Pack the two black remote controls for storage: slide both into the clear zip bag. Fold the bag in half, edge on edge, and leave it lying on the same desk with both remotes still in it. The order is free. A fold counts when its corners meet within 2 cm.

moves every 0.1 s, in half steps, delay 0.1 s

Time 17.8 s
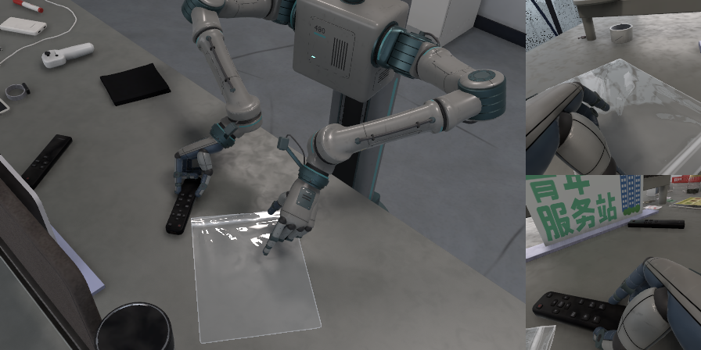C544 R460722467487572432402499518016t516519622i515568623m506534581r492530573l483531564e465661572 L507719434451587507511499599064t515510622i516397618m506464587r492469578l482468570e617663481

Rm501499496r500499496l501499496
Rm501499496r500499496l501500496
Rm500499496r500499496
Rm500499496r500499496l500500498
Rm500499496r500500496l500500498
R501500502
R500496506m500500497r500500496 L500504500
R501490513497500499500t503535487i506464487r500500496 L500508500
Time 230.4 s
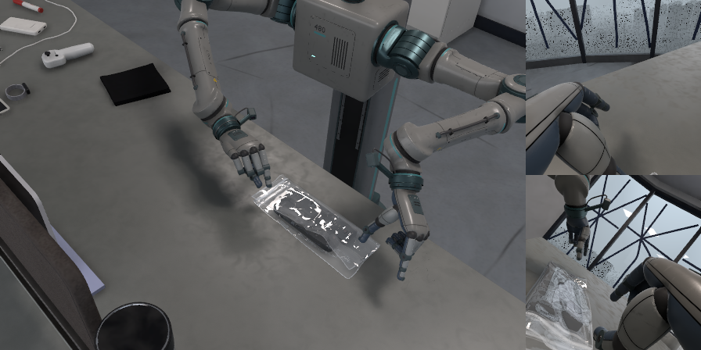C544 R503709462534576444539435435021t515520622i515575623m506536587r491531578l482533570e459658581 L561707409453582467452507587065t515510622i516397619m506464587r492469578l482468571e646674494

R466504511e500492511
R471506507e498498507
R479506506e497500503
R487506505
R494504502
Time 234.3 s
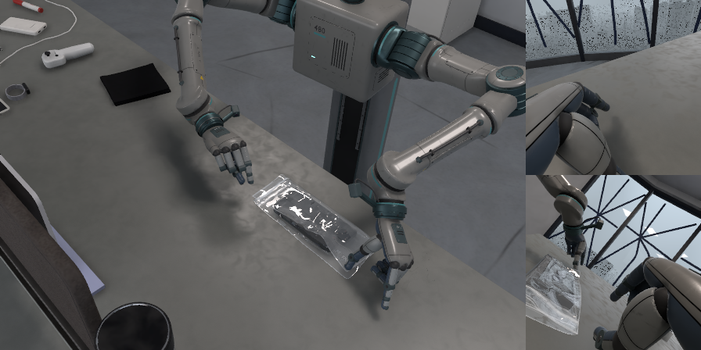C544 R494710465534576444539435435021t515520622i515575623m506536587r491531578l482533570e459656584 L555718401455583468452508587065t515510622i516397619m506464587r492469578l482468571e635665488

L516476507498500505500
L521476509496502506500
L523480508496502506500
L521484509497500508500
L517488506
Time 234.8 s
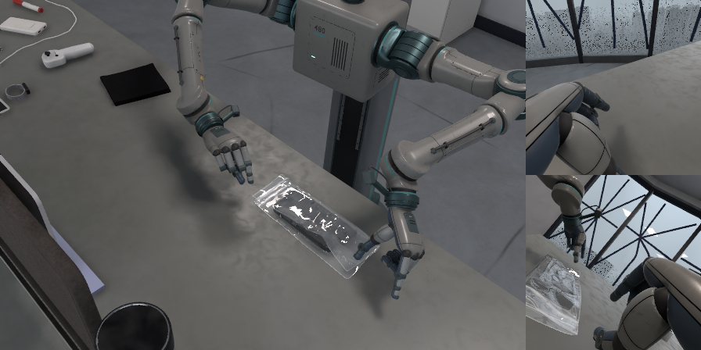C544 R494710465535576444539435435021t515520622i515575623m506536587r491531578l482533570e459656584 L560712403450580466452507587065t515510622i516397619m506464587r492469578l482468571e643672492

L510492504499500503500
L505496502
hold
hold
L501500504
L502502510
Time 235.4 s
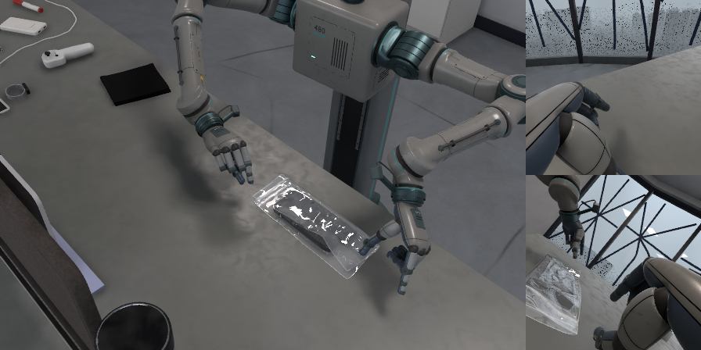C544 R494710465534576444539435435021t515520622i515575623m506536587r491531578l482533570e459656584 L561711404449579465452507587065t515510622i516397619m506464587r492469578l482468571e645674493

L504504520501500497500
L505508528502500495500
L505510535504500494500
L504510537503500492500
L503512533504500494500
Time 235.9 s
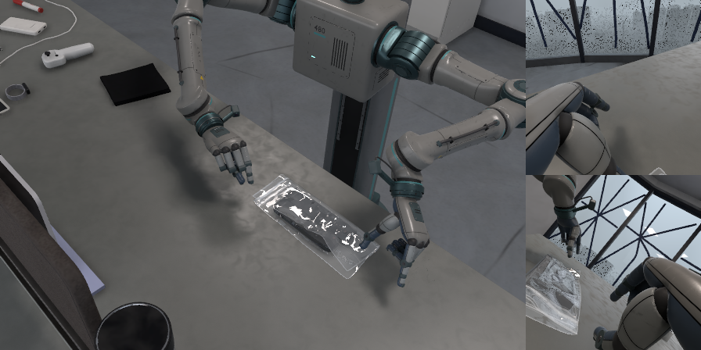C544 R494710465534576444539435435021t515520622i515575623m506536587r491531578l482533570e459656584 L563712411452581467452507587065t515510622i516397619m506464587r492469578l482468571e648680496

L501516525502500495500
L501520513
L498524505502500499500
L495522498502500499500
L495518493
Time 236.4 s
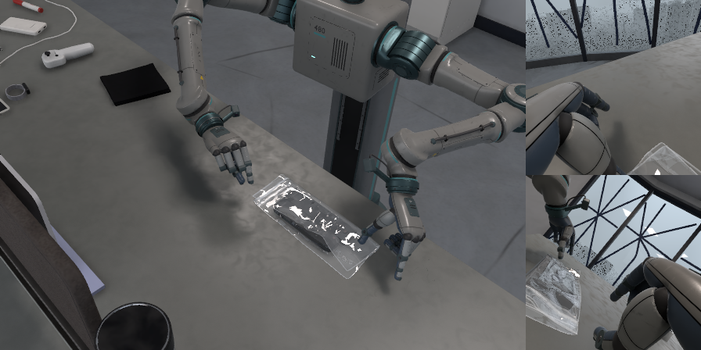C544 R494710465534576444539435435021t515520622i515575623m506536587r491531578l482533570e459656584 L563717416455583468452508588065t515510622i516397619m506464587r492469578l482468571e648682496

L494514490
L493510488
L492506486
L490502487
L490500485
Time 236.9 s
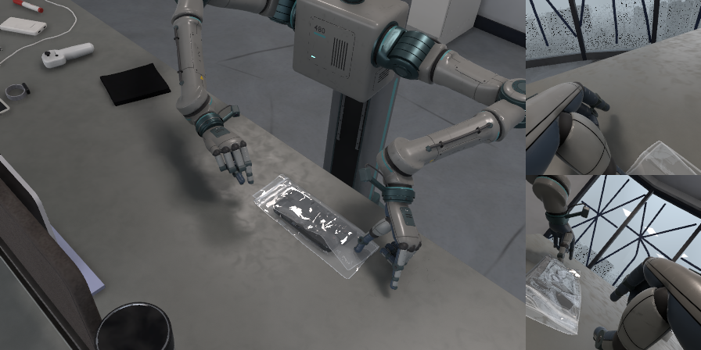C544 R494710465534576444539435435021t515520622i515575623m506536587r491531578l482533570e459656584 L561720412455583468452508588065t515510622i516397619m506464587r492469578l482468571e645676493

L492500484
L492500484
L492500484
L492500484
L492500484
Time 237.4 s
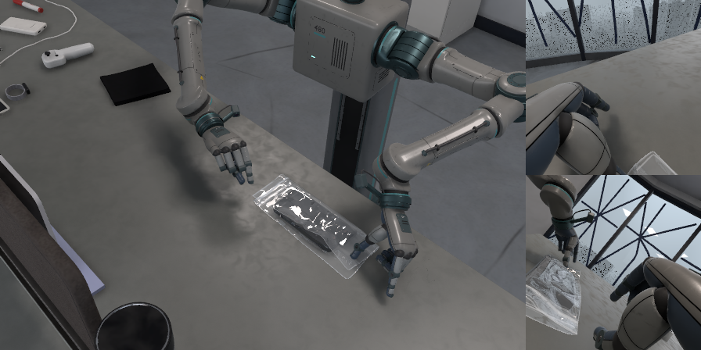C544 R494710465534576444539435435021t515520622i515575623m506536587r491531578l482533570e459656584 L558721408455584468452507588065t515510622i516397619m506464587r492469578l482468571e641670491

L492500484
L492502486
L495502487
L496502491
L498500494
